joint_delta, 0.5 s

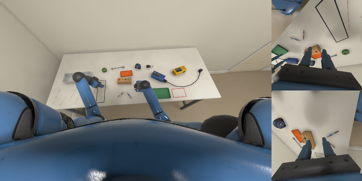R joints -26 1 98 5 -71 -68, 494 6 152, 39 29 -88, -92 1 -40, 38. L joints 27 5 107 23 -104 -61, 476 324 215, 26 -29 -92, 67 74 -4, 34. Torso joints 830. Camera 91 2 934, 42 1 -91, 2 -100 0

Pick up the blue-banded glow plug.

R409457363484791947500 L499497463598532901500
